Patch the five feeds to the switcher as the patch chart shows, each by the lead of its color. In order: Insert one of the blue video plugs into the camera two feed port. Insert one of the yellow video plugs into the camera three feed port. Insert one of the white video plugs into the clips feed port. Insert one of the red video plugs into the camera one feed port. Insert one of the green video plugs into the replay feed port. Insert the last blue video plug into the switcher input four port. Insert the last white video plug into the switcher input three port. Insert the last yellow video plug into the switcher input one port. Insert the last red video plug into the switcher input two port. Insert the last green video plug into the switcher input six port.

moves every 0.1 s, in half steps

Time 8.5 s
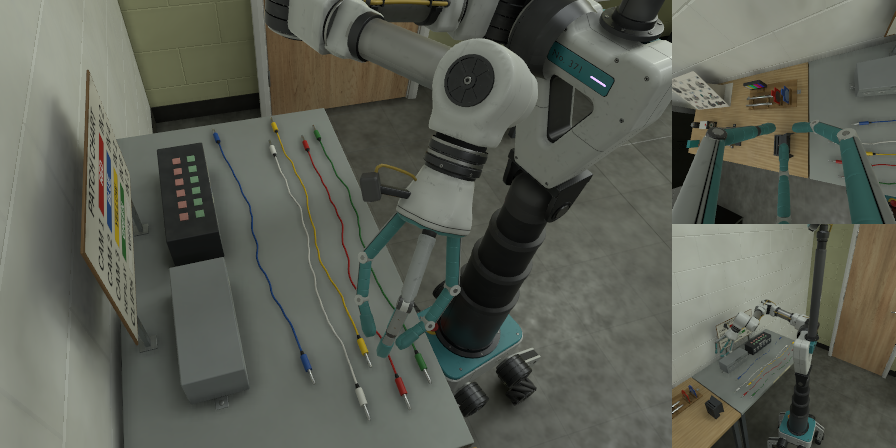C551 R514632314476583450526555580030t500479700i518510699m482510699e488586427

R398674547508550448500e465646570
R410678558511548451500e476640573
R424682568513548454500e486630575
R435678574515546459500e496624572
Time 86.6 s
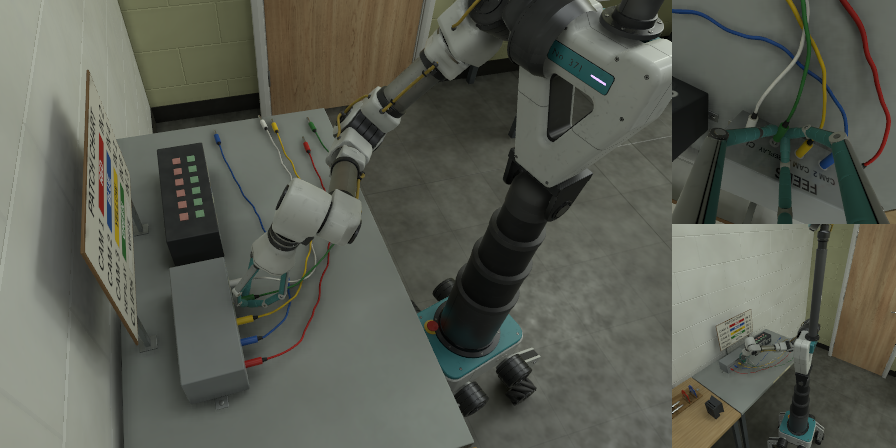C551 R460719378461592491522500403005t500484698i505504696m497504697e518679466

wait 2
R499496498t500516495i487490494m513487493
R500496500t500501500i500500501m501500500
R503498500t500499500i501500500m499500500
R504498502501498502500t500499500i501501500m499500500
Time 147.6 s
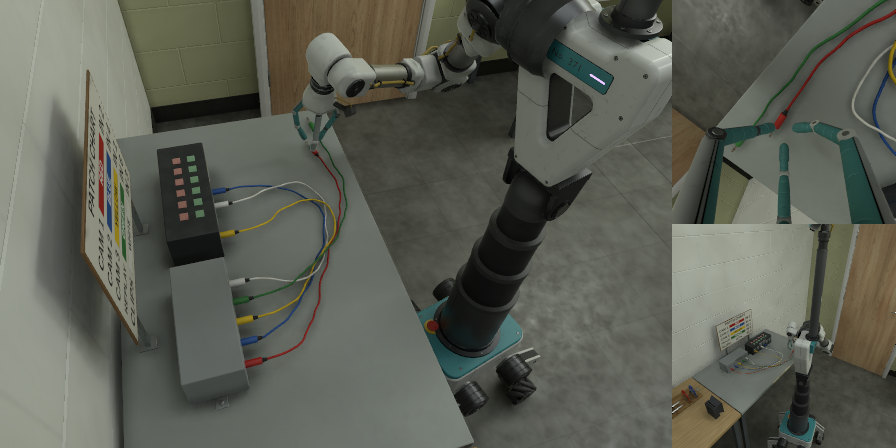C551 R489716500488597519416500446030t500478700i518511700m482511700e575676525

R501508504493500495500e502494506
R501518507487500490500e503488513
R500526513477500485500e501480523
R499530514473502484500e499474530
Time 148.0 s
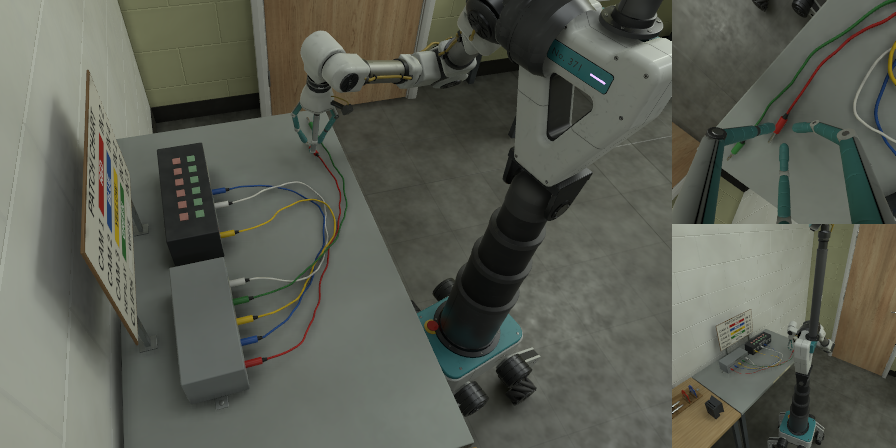C551 R489720501493599511416500446030t500478700i518511700m482511700e575674527

R499530511474502485500e498474528
R500530506481502490500e500476524
R501526502489500493500e500480521
R503524500t500503500i497498500m503498500e501480520
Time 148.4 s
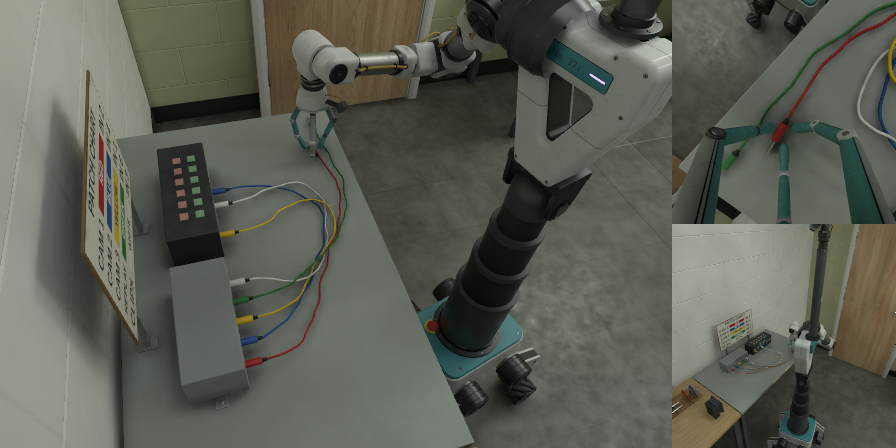C551 R489725501500600500415500447030t500478700i518511700m482511700e575670531

R502518499t500506500i495497500m504497500e498478520
Ri495497500m504497500e498478520
R502504499t500506500i495497500m505497500e497476521
R502502499501500502500t500501500i495497500m505498500e497478521
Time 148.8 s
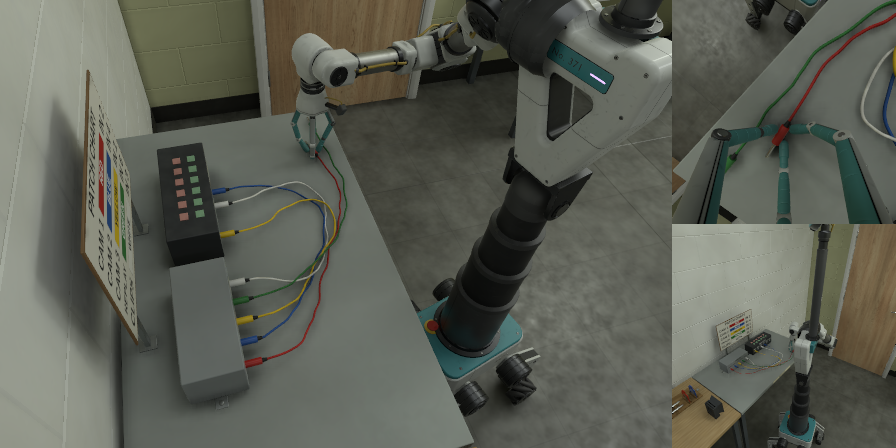C551 R489727501500600500415500447019t500484700i513508700m486508700e574666535

Rt500502500i499499500m501499500e497484515
R502502499t500507497i493496497m506496497
Rt500513496i487492495m511492495
R502502499503500503500t500516494i483489492m515490493
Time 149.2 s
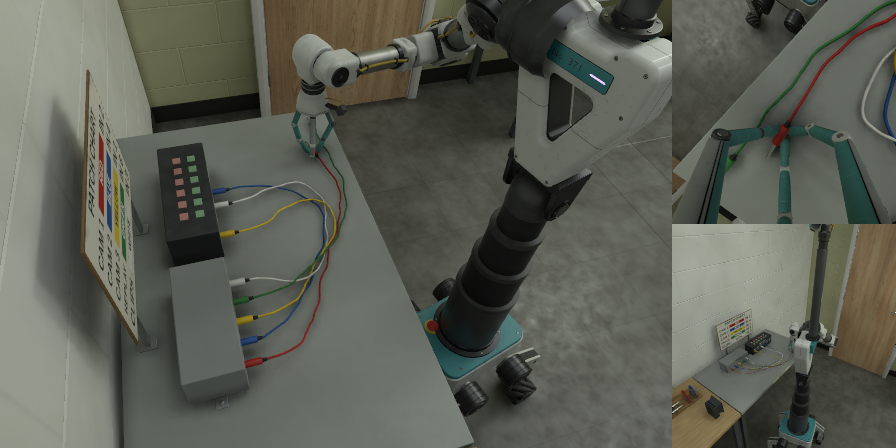C551 R489727501500600501415500447012t500485699i508507698m491507698e574664536

R503500497507496505500t500514495i487489494m513489494
R505500496512494508500i494489496m507489496
R505502493520490514500
R506502492527486519500i495488497m506488497
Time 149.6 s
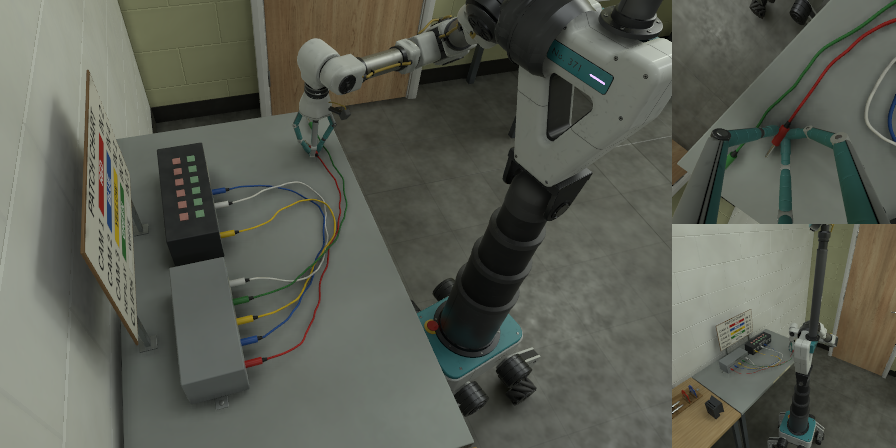C551 R489727501494599508417500444008t500485699i505507697m494506697e575664537

R508504491532484522500
R508506491534484524500t500515495i496487497m505488496
R511508491532484525500
R511508491531484526500i498487497m505488496e526502496
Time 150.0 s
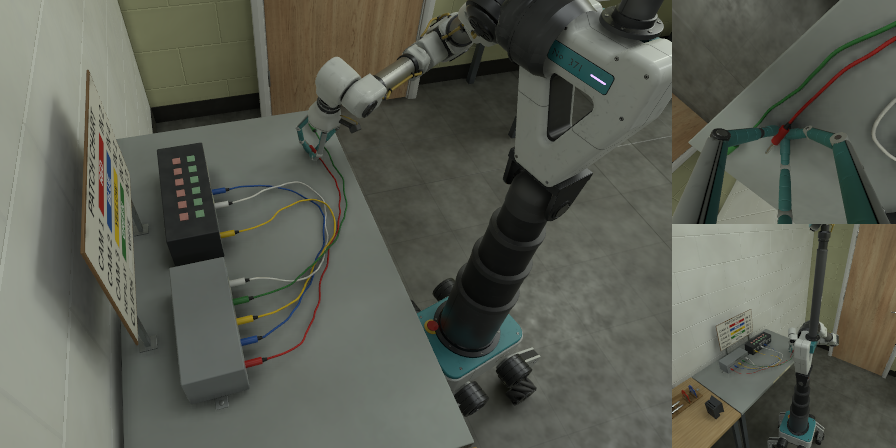C551 R490727501479594526423500436008t500485699i504506697m493506698e576662539

R510510494529482528500e529504494
R510512494529484528500
R510514494529484528500i500486498m505488496
R512514495529484528500
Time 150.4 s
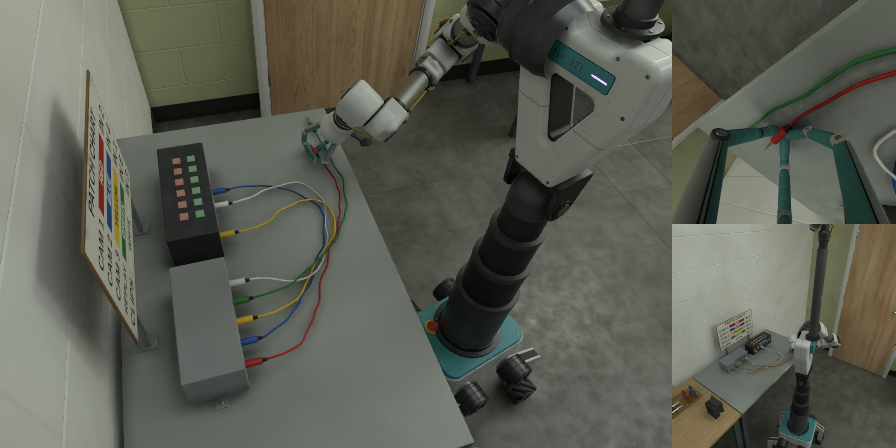C551 R490728500461584539429500430008t500485699i504506696m493505698e580662538

R510516497528482529500i502486498m505488496
R510514497526484528500
R509504498517488520500
R504492499509494511500i503488500m505488496
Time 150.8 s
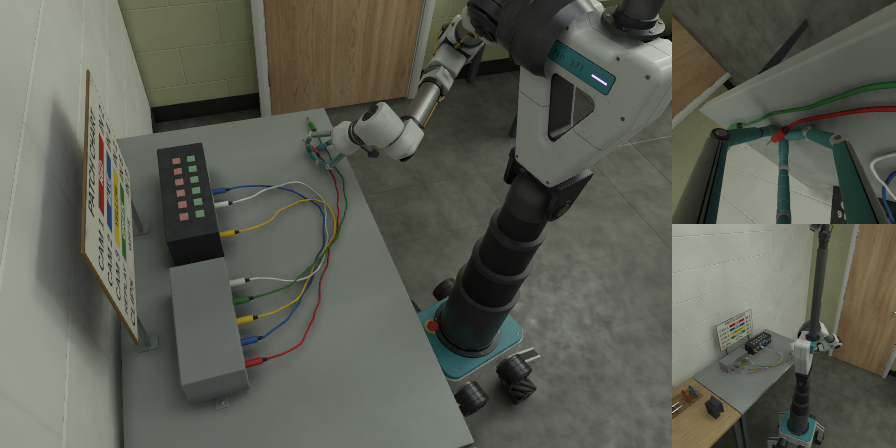C551 R490728500447572545435500424008t500484699i503505696m492504698e583662538

R503480500
R502474499
R500478497
hold
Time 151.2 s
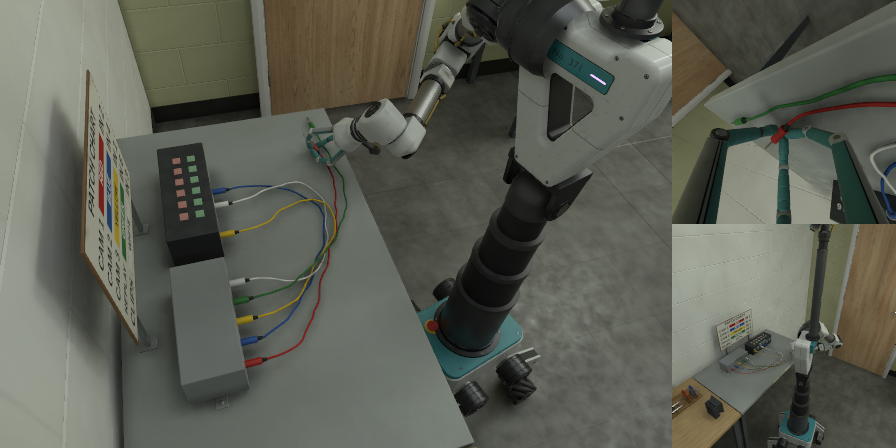C551 R490724501446571545436500424008t500484699i505505698m493504698e583661539

R500494497
hold
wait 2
R500486497499494498500t499529489i492481493m514483492
R498474494497488497500t499537484i483476488m523478486
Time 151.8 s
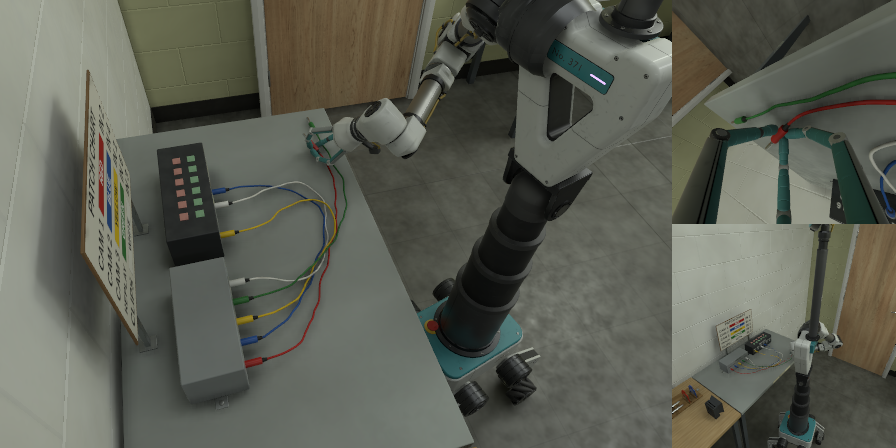C551 R490724500446571545436500423008t500484699i504505697m493504697e583661539

R492458481495476494500t499537483i483475487
R482448463494466490500t499533486i484475488m521477486e467440541
R466442432493456485500i485475488e434440540
R451442405492448481500
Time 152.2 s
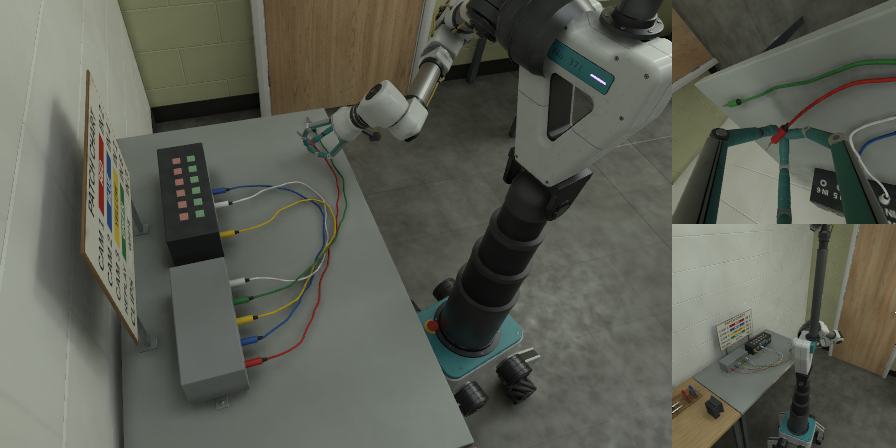C551 R487716494443575533450500413006t500484699i504505697m494504697e578653545

R438452385492444481500i487474488m520477486e406488501
R433462376493446480500e399510484
R429474371496448480500e383514474
R428480370496448480500t499533486i488474489m518477487
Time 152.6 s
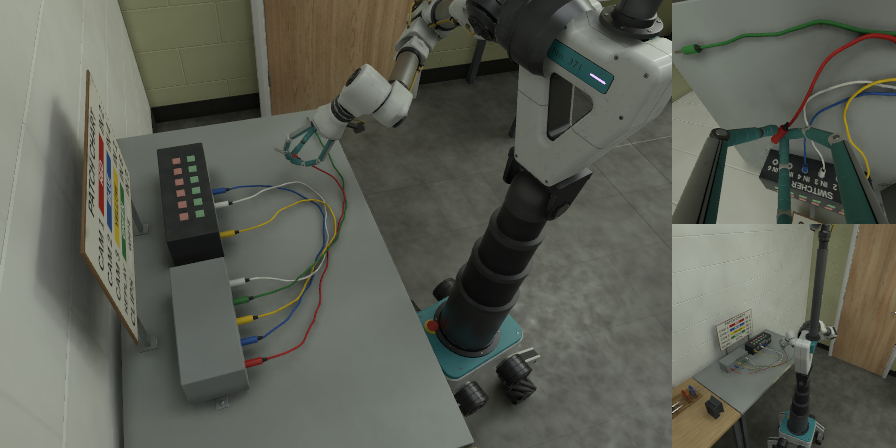C551 R476710473445583512480500402006t500484699i504504697m494504697e560652543

R425490369497448479500
R425500372499448480500e369494449
R420510373500448479500i489473489m517477488e382510436
R420520379502446480500e401524424
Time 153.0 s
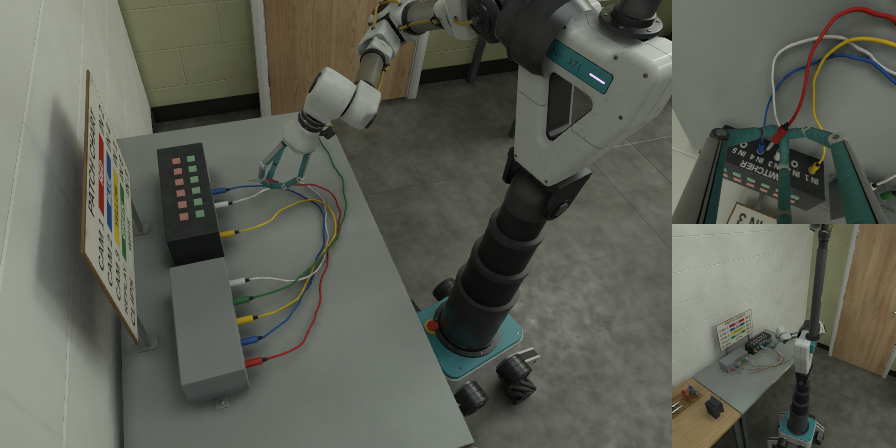C551 R464711451455589496510501401006t500484699i504504697m495504697e536653534

R428528398501452483500
R442532423501460486500t499534485i490475489m516476488
R462530453501474492500
R479524476i490475490m515475488
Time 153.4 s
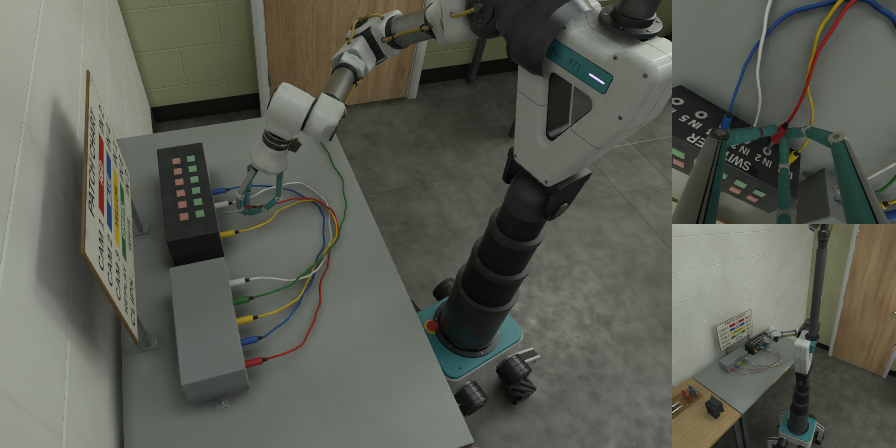C551 R453717435466593488534501406006t500483699i505503697m495503697e524657523

R491514489
R496506495
hold
hold
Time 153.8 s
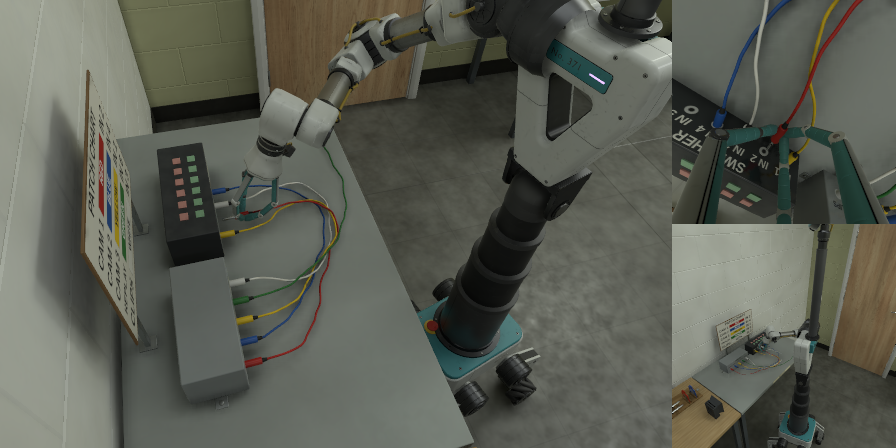C551 R452719434466593487536500407006t500483699i505503697m495503697e524658521

hold
R503496500
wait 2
R503494500
hold
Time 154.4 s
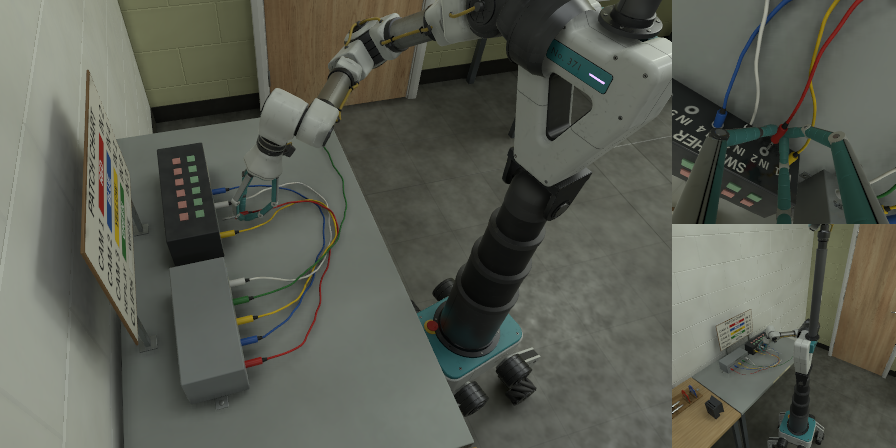C551 R452719434466593487536500407006t500483699i505503697m495503697e524658521

hold
Rt499535485m514476489
R503498500
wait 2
R499496496502508496500
R495498491502516493500
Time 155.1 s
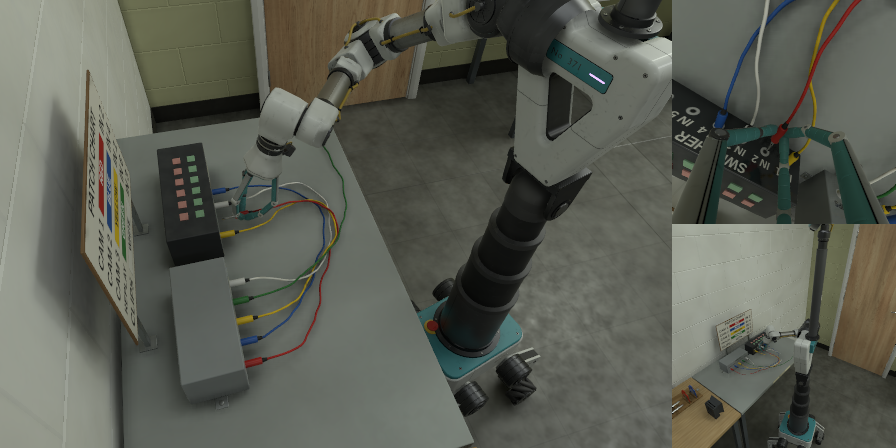C551 R452719434467594488534500406006t500483699i505503697m495503697e524658521

R491498489502516493500
R491498492
R490498495
R490496495
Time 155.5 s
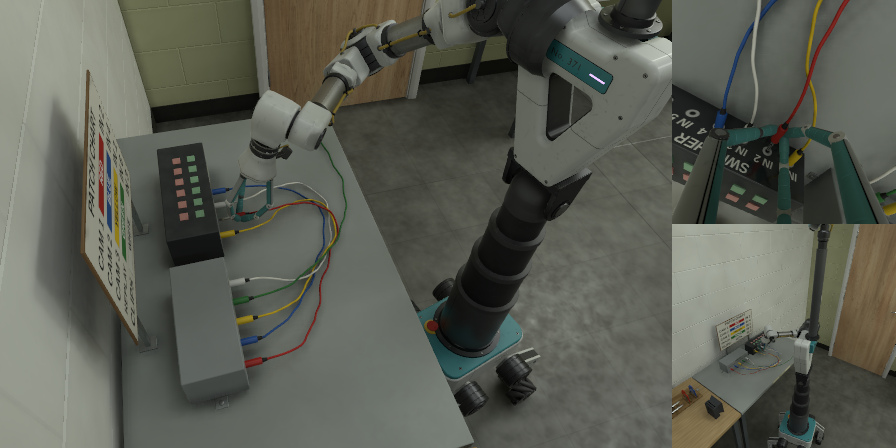C551 R450719433469594491529500404006t500483699i505503697m495503697e522660517

R489496493
R488498495
R488498495
R488496495t499536484i490476490
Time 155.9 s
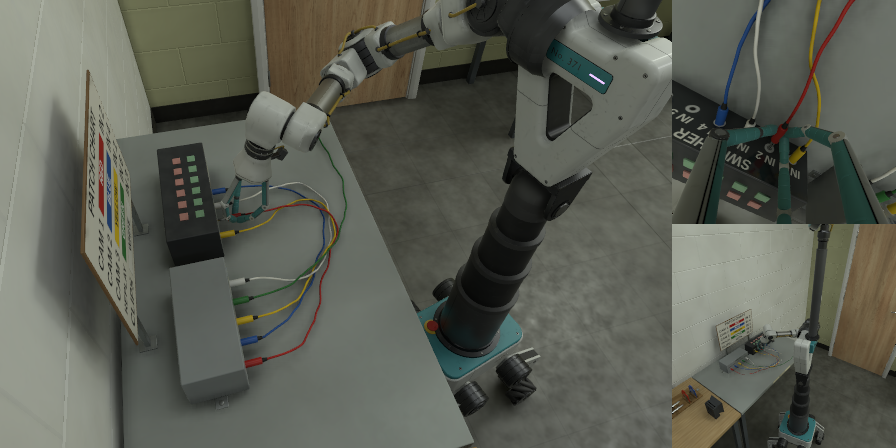C551 R447719433469595491529500404006t500483699i505503697m495503697e520661515

R489496493
R489496496
R488496495
R488496495
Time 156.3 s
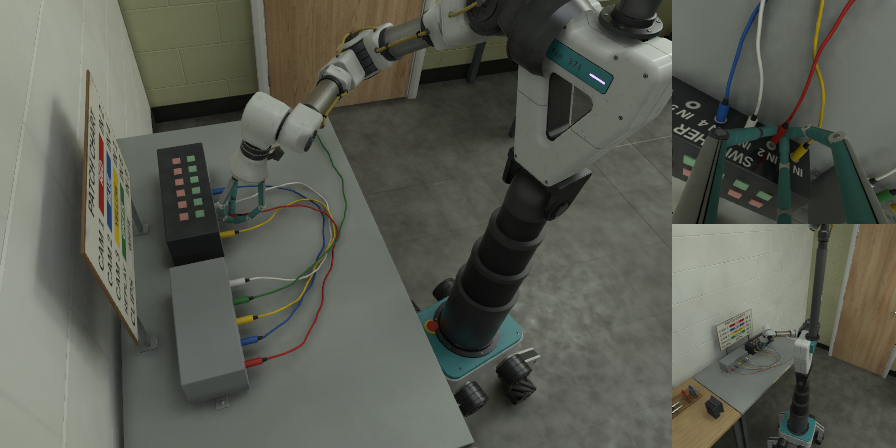C551 R445719432469595491529500404006t500483699i505503697m495503697e519661514

R490496495
R495496497
hold
Ri489476490m512476490
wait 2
R499496498t500519493i493490496m507490496
R502498499500500500500t500499500i500500501m501500500
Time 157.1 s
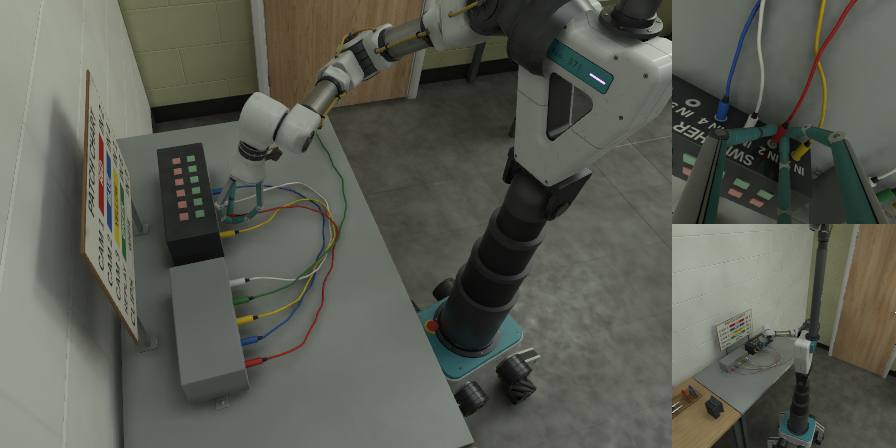C551 R445719432469595491529500404006t500483699i506504697m496503697e519661513

R504498499i501500500m499500500
R506498500500498500500t500499500i501500500m498500500
R514498504503490503500t500499500i502500500m498501500
R522498507507480508500i502500500
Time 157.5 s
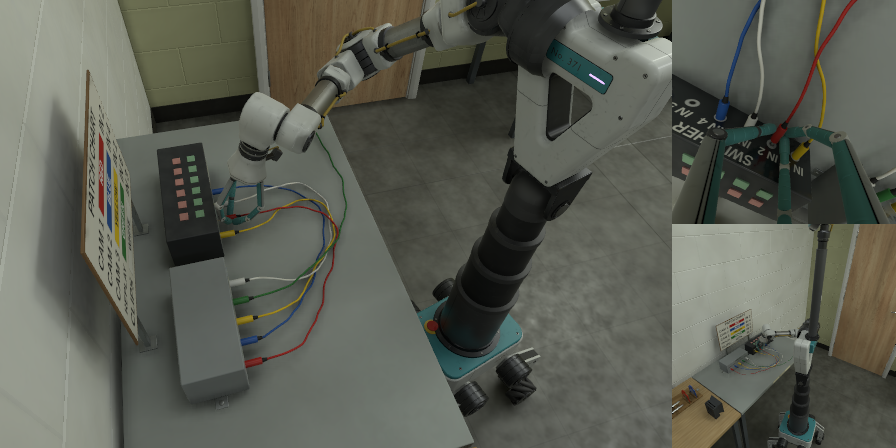C551 R445719432469595491530500405011t500480699i507505698m494505697e519661514

R529498509509472511500
R529498509509468513500t500502500i501500501m498500502
R528500511509468513500t500504500i503502501m500499502
R526500512508470512500i503502501
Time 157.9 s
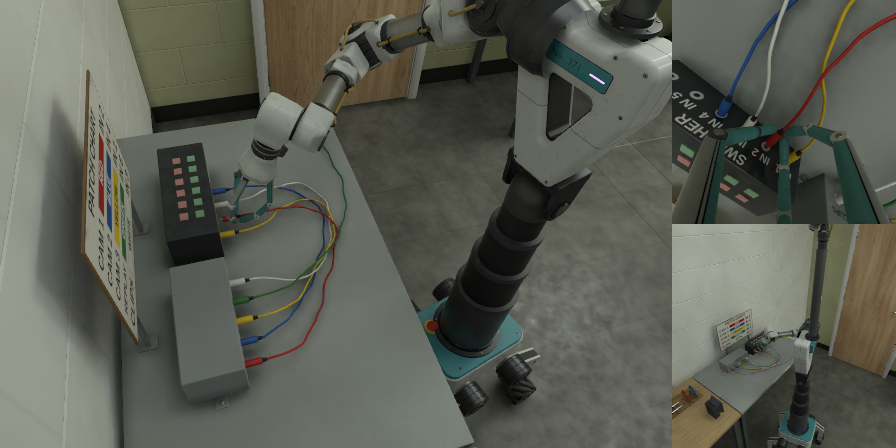C551 R449719433464593490546508411013t500481699i509505699m492505699e521657520

R521500509505478509500t500504500m504498500
R512498505t500504501m499500500
Rt500504500m498501500
Rt500505500
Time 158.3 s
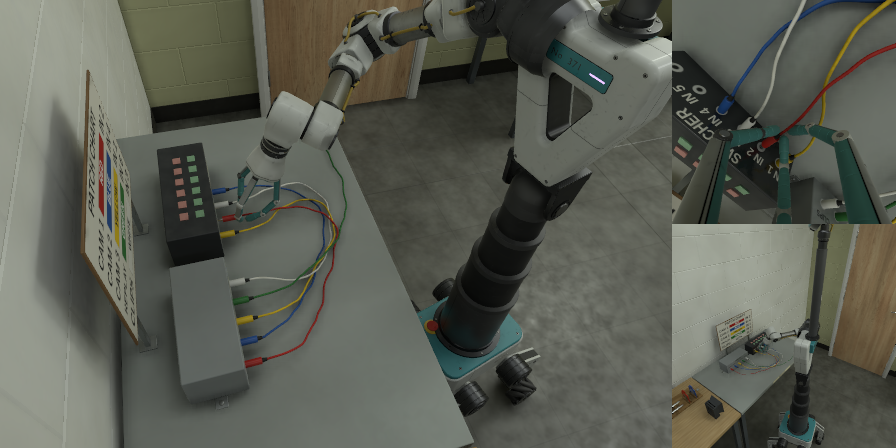C551 R451719435462592488554512416011t500487700i511507699m492505699e523655523

Rt500506500i501500501
Rt500501500i499499500m502499500
R502498499t500508497i489493496m512493496
R497498497t500512495i484490494m516490494
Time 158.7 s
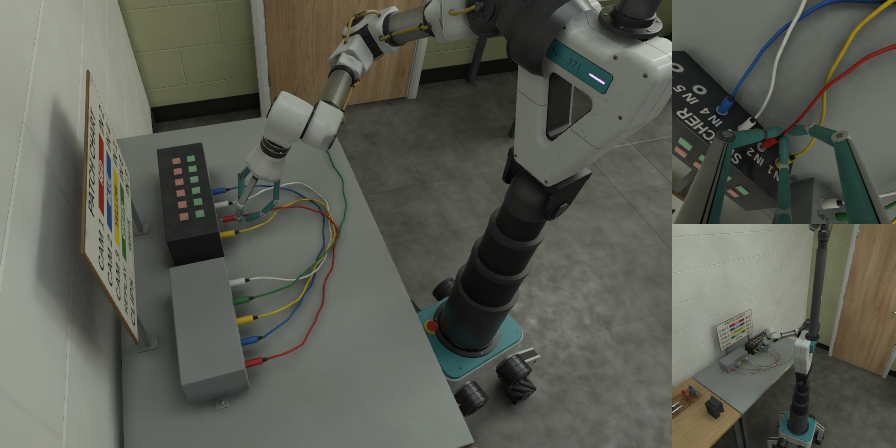C551 R451719435462592488554512416007t500490700i510506699m494504699e523655523

R490496495
R484496493
R478494493t500514495i487492494m516489492
R472494489t500516494i484490493m518487491
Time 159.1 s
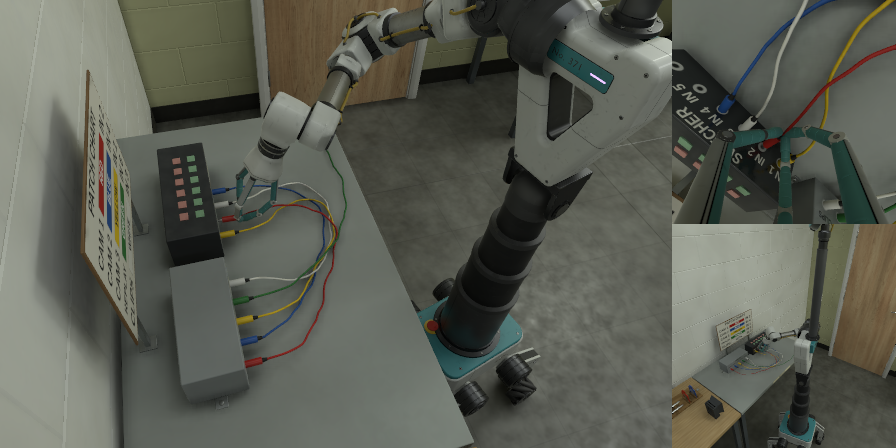C551 R450720434462592488554512416001t500491699i505505698m497505698e522655522

R468492488t500518493i481488491m520485489
R468494488t500520492i478486489m523483487
R468490488t500522491i476484487m526482485
R467490486t500523490i475484486m527481484
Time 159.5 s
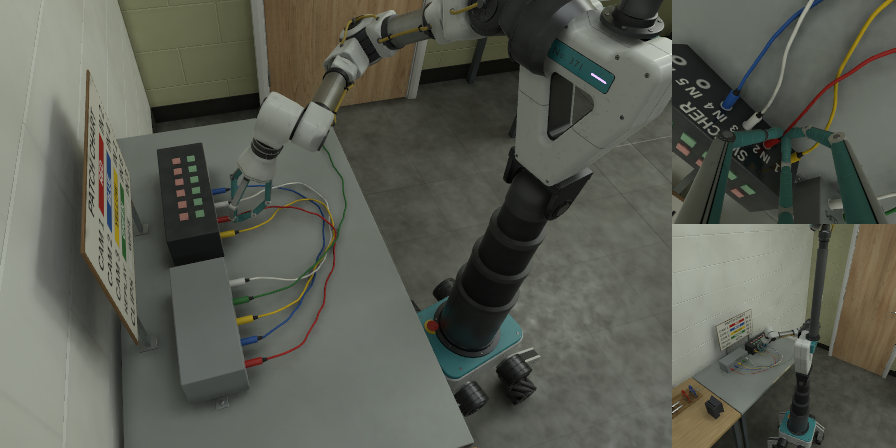C551 R447719434463592489554511416001t500492698i505505697m498506698e520656520

R467490486
R470492486m526480485
R481494490
R492494494
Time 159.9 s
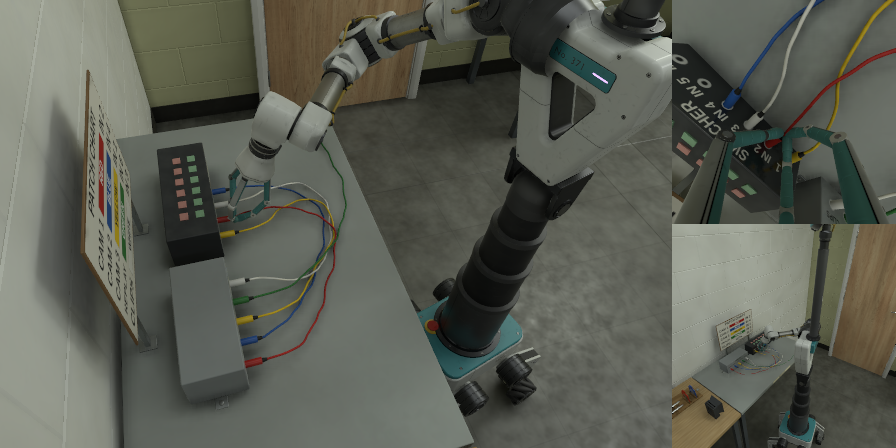C551 R447719434463592489554512416002t500493698i506505697m499506698e520656519

R502496496
R509496498
R509496498
hold
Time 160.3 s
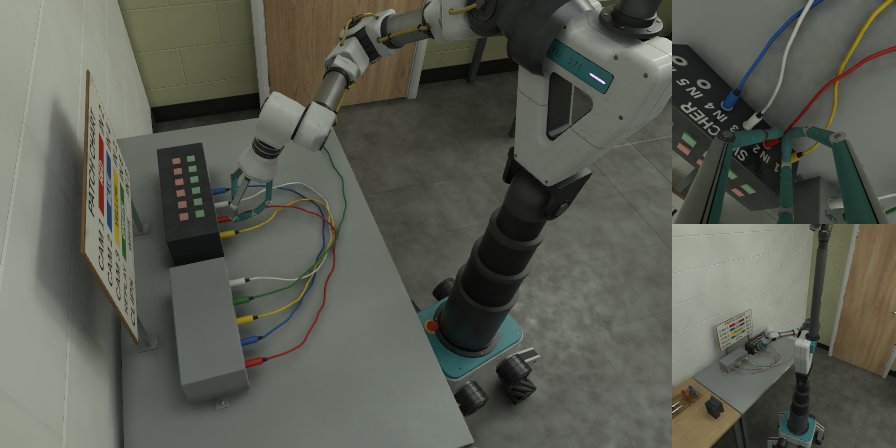C551 R447719434462592488553512416001t500492698i506505697m498506698e521655521

hold
hold
Rt500519492i477486489m522483487
Rt500506497i491493496m507491495
Rt500492501i507503501m490502500
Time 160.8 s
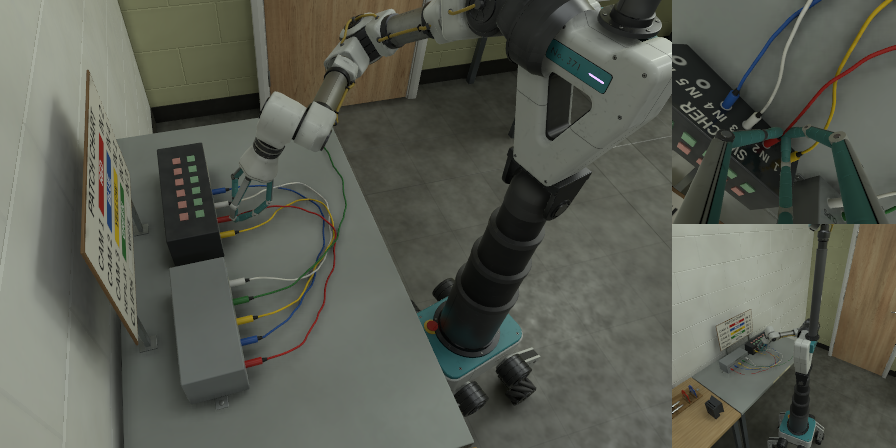C551 R448719434462592488553512416002t500490698i506504697m497505698e521655521

R504496499t500487501i513507502m484506501
Rt500487502i514508502m484507502
Rt500493501m491504502
R503498500t500499501i502501501
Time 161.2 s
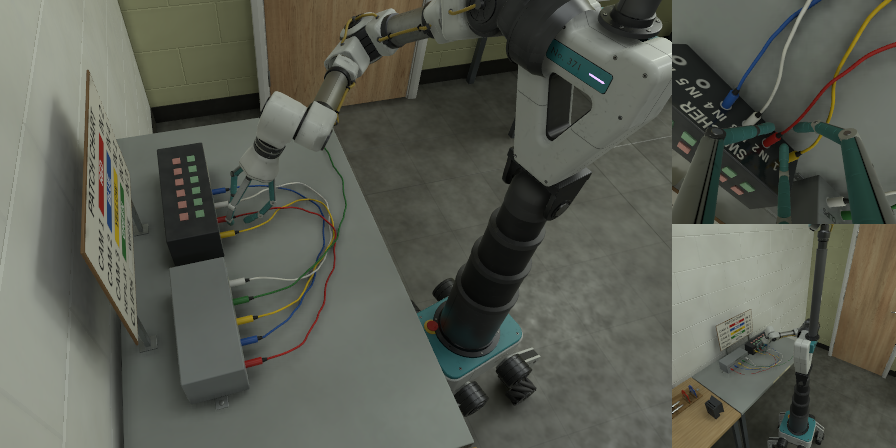C551 R448719434462592488554512416032t500478700i520512700m481511700e521655521

Rt500501500i499499500
hold
R506496500m501500500
R510490502
R516480507
R526470518498508501500e512486524
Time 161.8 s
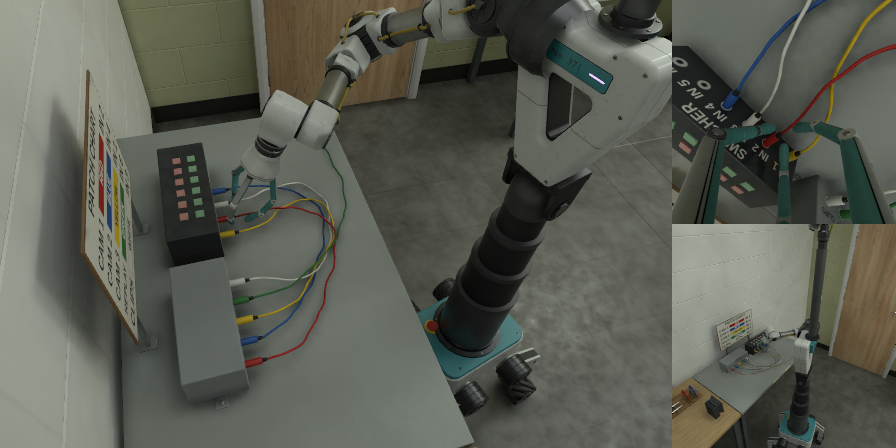C551 R449718434462592488553511416030t500478700i519511699m482511700e521654522

R536462530497522503500
R548456556494540505500
R560452585494556508500
R567454612494566508500
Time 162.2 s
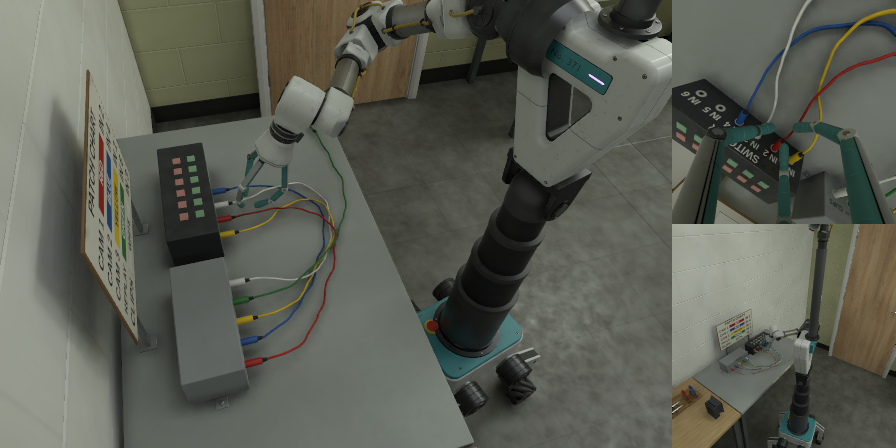C551 R456711443457590493536510407030t500478700i519511699m482511700e526650530

R567460627495570507500e564438577
R563468635495572504500e577450571
R562478639497570503500e596480557
R559486642497570500500e614510544
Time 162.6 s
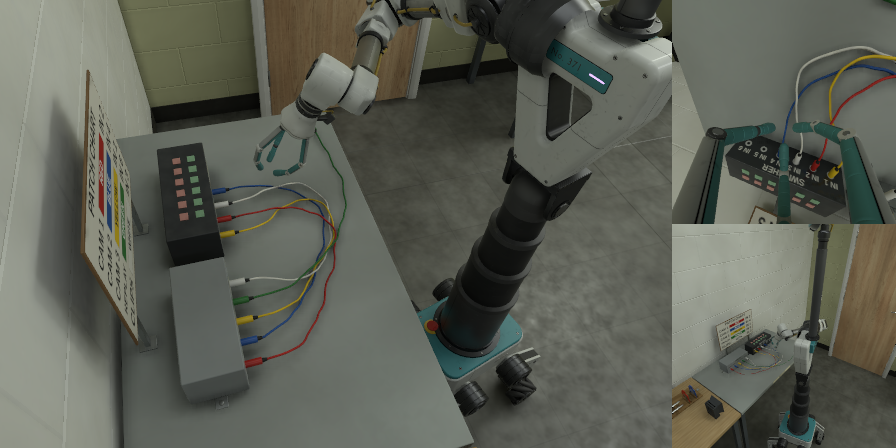C551 R466705466455589508496507400030t500478700i519511699m482511700e539642542

R557492646499570498500
R554496649497570497500
R551502649495572494500
R548510648492572491500
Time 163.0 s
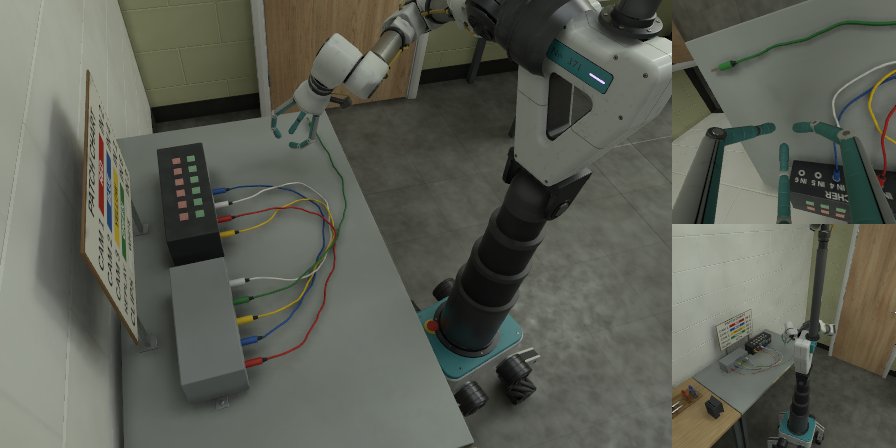C551 R475705492463590522457504410030t500478700i519511699m482511700e560648546

R546516645489574491500
R542524635487574488500
R536530622482574489500
R528534600481566487500
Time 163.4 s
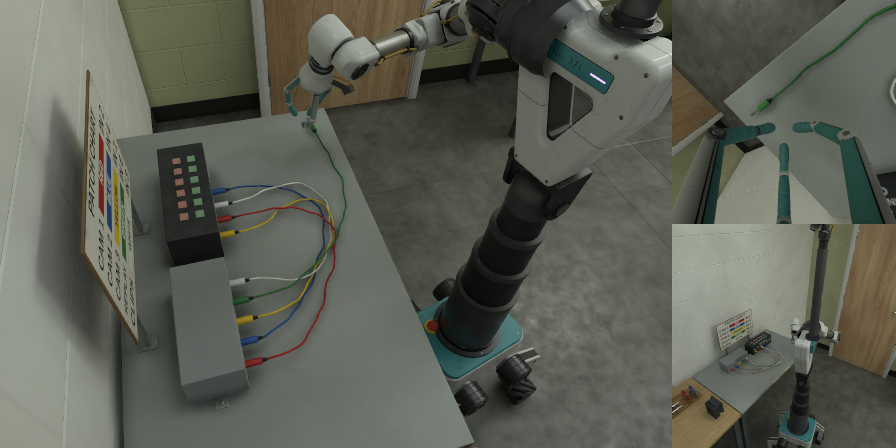C551 R483709516480594526423501436030t500478700i519511699m482511700e576656543

R519534571481554490500e520524483
R510528542486540493500e506504498
R505522522492524497500e501488510
R502514509496512498500e499484511
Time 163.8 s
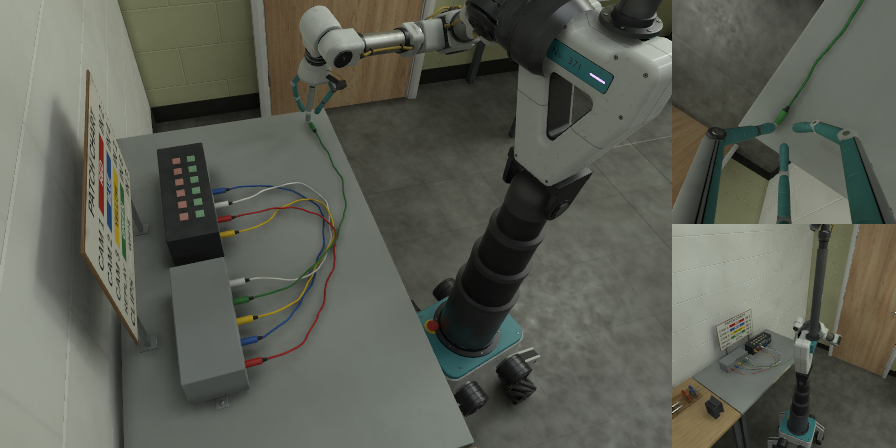C551 R486715526491597521409500459030t500478700i519511699m482511700e578658541

R503510503
hold
hold
hold
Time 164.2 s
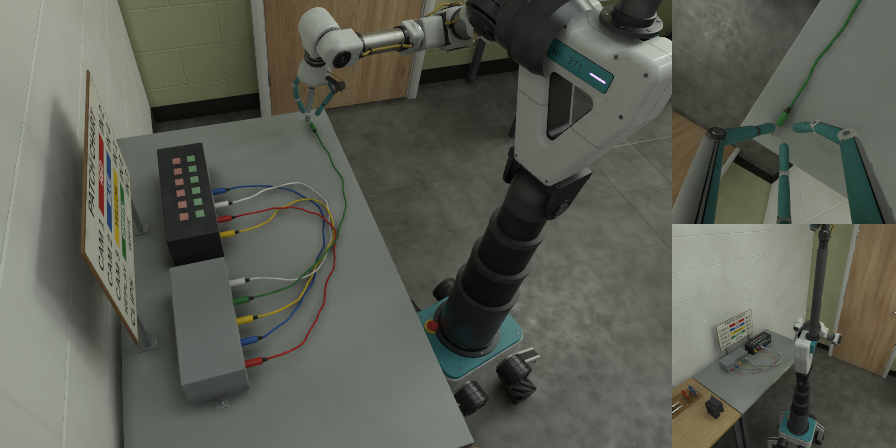C551 R487716527492598520408500461030t500478700i519511699m482511700e579657542

hold
hold
hold
R499498496
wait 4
R503508500493500498500
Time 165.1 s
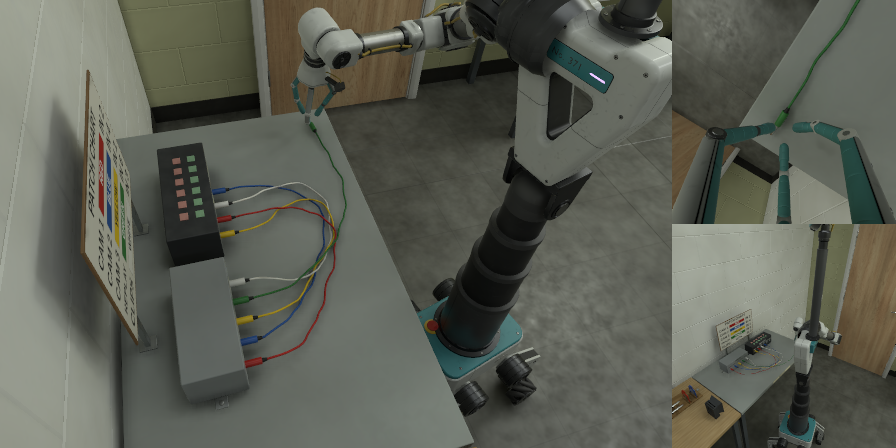C551 R486716526492598520408500461030t500478700i519511699m482511700e578657542

R504518502486502496500
R504530505477502491500
R502532506472502489500
R501532507474500491500
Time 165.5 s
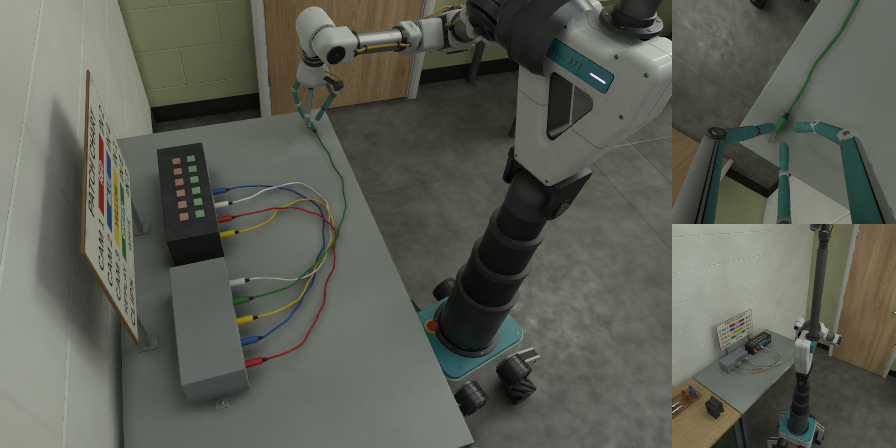C551 R487721526496599509408500462030t500478700i519511699m482511700e579659541

R503530503481500493500
R501528502489500496500
R502524499t500503500i498499500m503498500
R502518499t500505500i496497500m505497500
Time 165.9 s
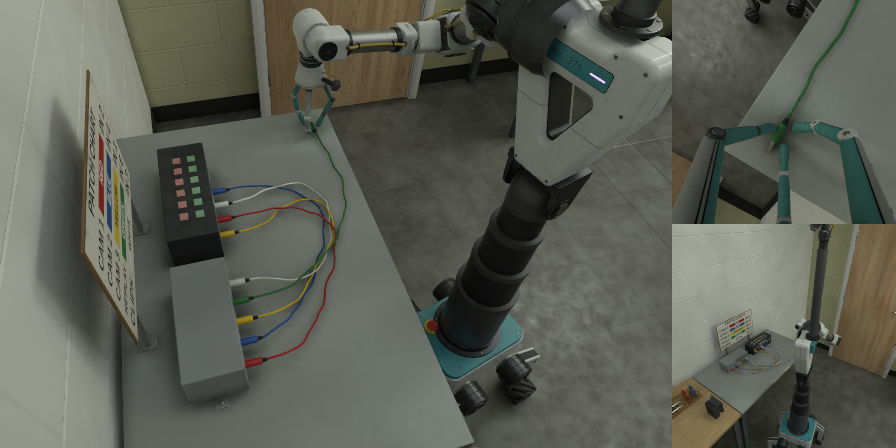C551 R487726526499600500408500461029t500479700i518511699m482510700e579660540

R502510499t500505500m505497500
R502504499t500505500i496497500m505497500
Rt500505500i496498500m505497500
Rt500501500i495498500m505497500
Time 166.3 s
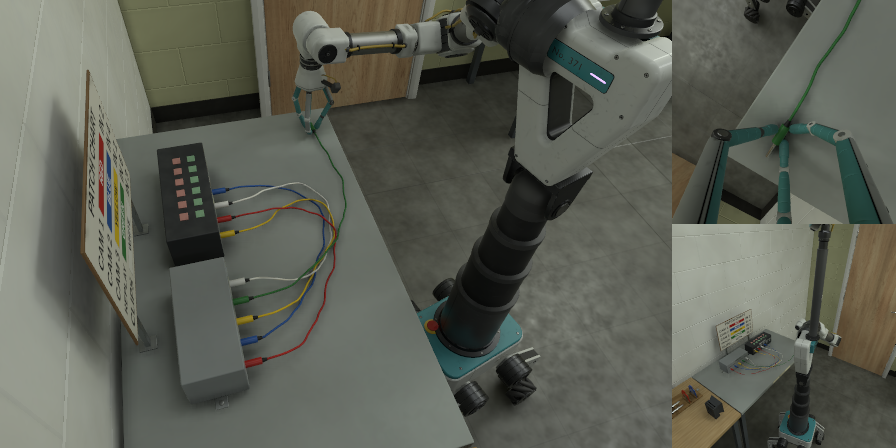C551 R487727526499600501408499462019t500484700i514508700m487508700e579660539

Rt500505498i495497498m505497498
R503502497503500500500t500510496i490493495m511493495
R503502497t500516494i486490493m517490492
R502502496508498503500m514489494
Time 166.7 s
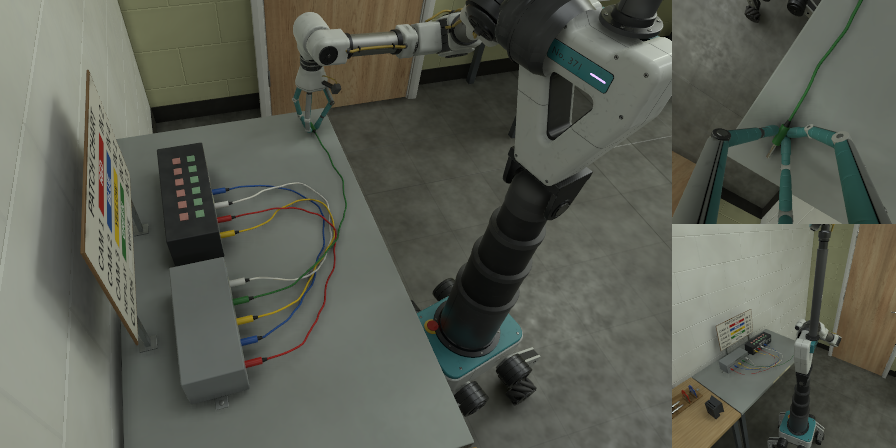C551 R487727526499600502408500461008t500485699i506507697m496507697e579660539

R503500495512494505500i492490497m508489496
R503502492522490510500i495490497m504489497
R505504490530486514500i495489497m504488497
R507504489536484517500
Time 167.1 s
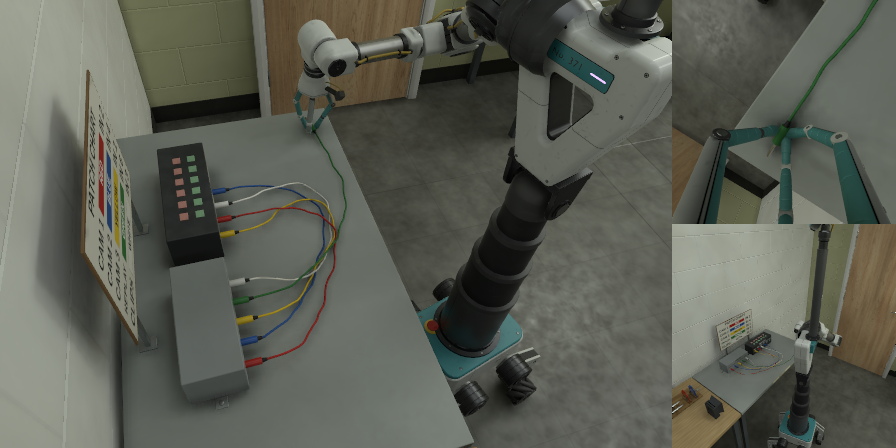C551 R487727526493599515410500456008t500485699i506506697m495507698e581659540

R508506491535484520500i496488497m504487497
R508508491535484520500
R508510491534484521500
R509510492534484521500i498488497m504487496
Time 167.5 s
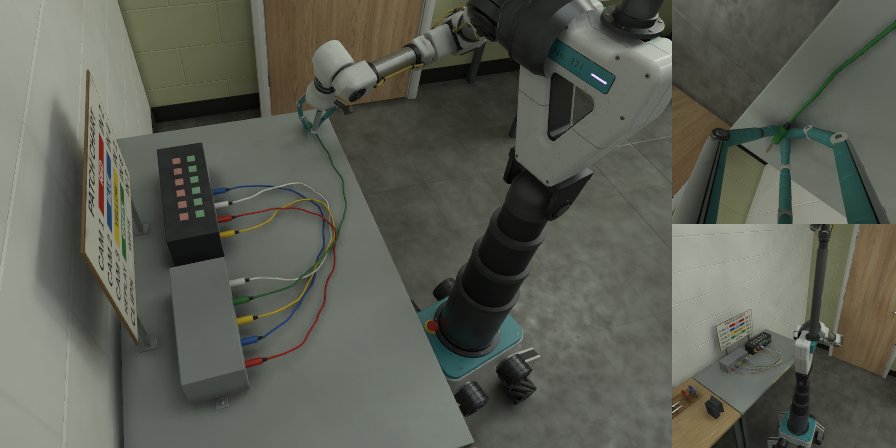C551 R487727526479592533415500448008t500485699i505506697m494506698e584658541

R509512492534482521500
R510514494534482524500i500488498m503487496
R510514494534482524500i502487498
R510516497532484525500e524498498
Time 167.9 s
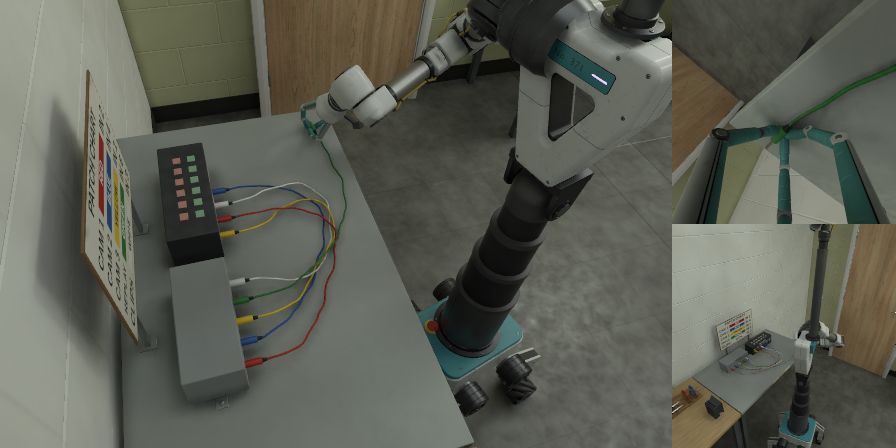C551 R488728525464580548420500440008t500484699i504506696m493505698e589658540

R509514495529484522500
R507504496520488517500i503488500
R504492499
R503482500
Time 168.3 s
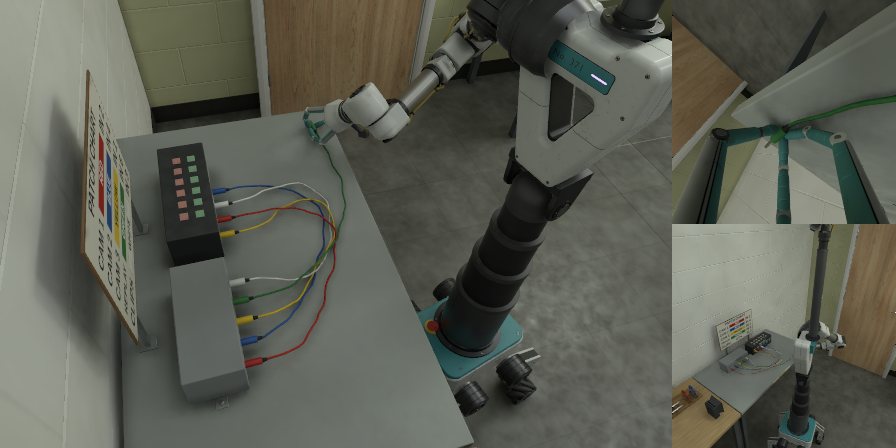C551 R488727525454571553424500435008t500483699i504505697m492504698e592658540

R501476502
R502478499
hold
hold
